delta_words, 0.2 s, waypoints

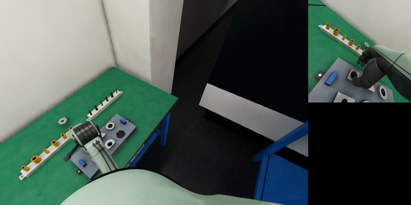R -357 698 300, 0 100 -1, -80 0 60, 53, tips 20 20 148, 31 92 150, 8 92 150, -13 50 72. Base. Camera 773, 0 77 64, 100 0 0

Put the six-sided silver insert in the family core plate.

R left 34 up 6 away 28 cw 4 open 4t500498500i500502500m500502500r500499507 B500500500
